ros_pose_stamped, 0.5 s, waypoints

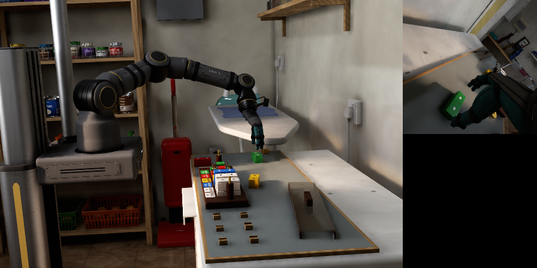R 559 107 70, 0 0 -100, 8 -100 0, 68, tips 13 -1 105, 20 80 105, 5 80 105. Base. Camera 303 -1425 399, 5 98 -18, 100 -6 -4
pose: {position: {x: 0.5588, y: 0.1067, z: 0.0700}, orientation: {x: 0.999, y: 0.040, z: 0.000, w: 0.001}}
gripper: {position: 0.0681}
thumb: {thumb_x: 0.0129, thumb_y: -0.0009, thumb_z: 0.1045}
index: {index_x: 0.0203, index_y: 0.0799, index_z: 0.1054}
middle: {middle_x: 0.0053, middle_y: 0.0796, middle_z: 0.1052}
base: {forward: 0.0000, left: 0.0000, turn_left: 0.000}

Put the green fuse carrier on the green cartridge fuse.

pose: {position: {x: 0.5592, y: 0.1049, z: 0.0329}, orientation: {x: 0.999, y: 0.036, z: 0.000, w: 0.001}}
gripper: {position: 0.0682}
thumb: {thumb_x: 0.0128, thumb_y: -0.0009, thumb_z: 0.1045}
index: {index_x: 0.0203, index_y: 0.0798, index_z: 0.1054}
middle: {middle_x: 0.0053, middle_y: 0.0803, middle_z: 0.1051}
